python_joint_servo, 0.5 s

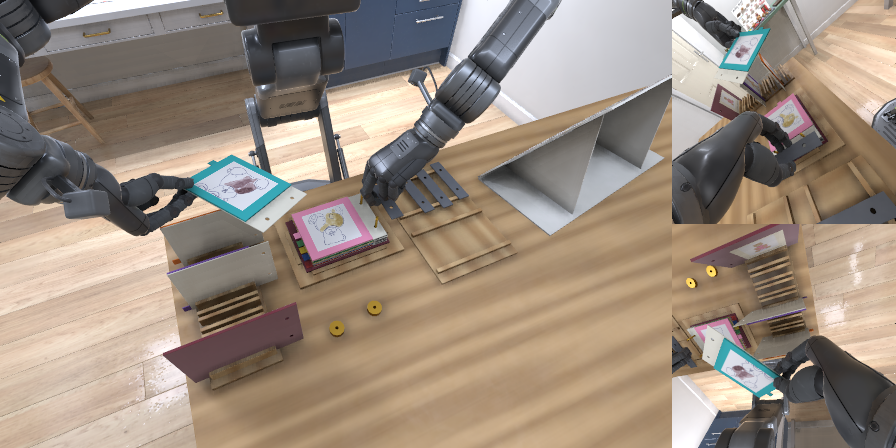R joints 83 47 -82 62 -66 103 -113, 468 -269 190, -62 71 -35, 23 -26 -94, 0, tips 18 41 124, 25 55 127, 7 54 125, -10 43 56, -21 38 54. L joints 87 34 -108 90 114 -38 -44, 465 53 71, 0 -2 -100, -10 99 -2, 19, tips 15 -29 125, 23 -63 125, 6 -64 125, -9 -41 58, -20 -38 54. Torso joints 324. Base. Camera 870 -165 556, -59 18 -79, 30 96 0
right.servo_j([1.448, 0.813, -1.433, 1.081, -1.155, 1.795, -1.967])
right.gripper.move(0.000)
right.move_thumb(0.018, 0.041, 0.124)
right.move_index(0.025, 0.055, 0.127)
right.move_middle(0.007, 0.054, 0.125)
right.move_ring(-0.010, 0.043, 0.056)
right.move_little(-0.021, 0.038, 0.054)
left.servo_j([1.523, 0.592, -1.888, 1.568, 1.993, -0.662, -0.771])
left.gripper.move(0.019)
left.move_thumb(0.015, -0.029, 0.125)
left.move_index(0.023, -0.063, 0.125)
left.move_middle(0.006, -0.064, 0.125)
left.move_ring(-0.009, -0.041, 0.058)
left.move_little(-0.020, -0.038, 0.054)
torso.move(0.324)
base.move(0.000, 0.000, 0.000)

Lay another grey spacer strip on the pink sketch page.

right.move_thumb(0.020, 0.068, 0.111)
right.move_index(0.021, 0.040, 0.121)
right.move_middle(0.005, 0.044, 0.119)
right.move_ring(-0.011, 0.043, 0.056)
right.move_little(-0.020, 0.038, 0.054)
left.servo_j([1.512, 0.549, -1.887, 1.546, 1.975, -0.639, -0.734])
left.gripper.move(0.005)
left.move_thumb(0.016, -0.041, 0.121)
left.move_index(0.022, -0.056, 0.123)
left.move_middle(0.006, -0.058, 0.123)
left.move_ring(-0.010, -0.041, 0.058)
left.move_little(-0.020, -0.039, 0.054)
base.move(0.000, 0.000, 0.001)
